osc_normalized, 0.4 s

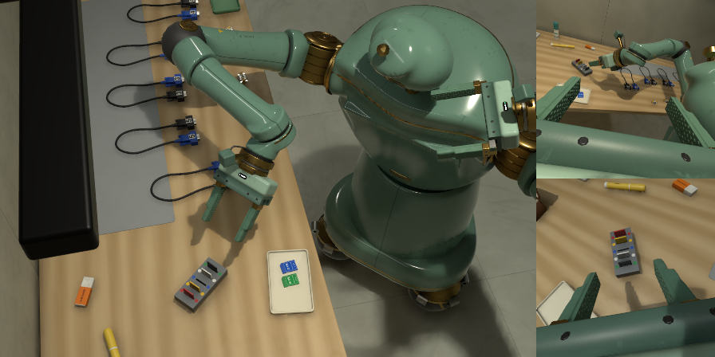R 654 -175 108, 76 -3 -65, -6 -100 -2, 70. L 389 109 330, 47 -84 -29, -85 -51 12, 110. Camera 1206 293 1241, -49 -33 -81, -55 84 0

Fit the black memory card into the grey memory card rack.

[-0.050, -0.004, 0.046, 0.000, 0.000, 0.000, -0.26, 0.000, 0.000, 0.000, 0.000, 0.000, 0.000, -1.00]
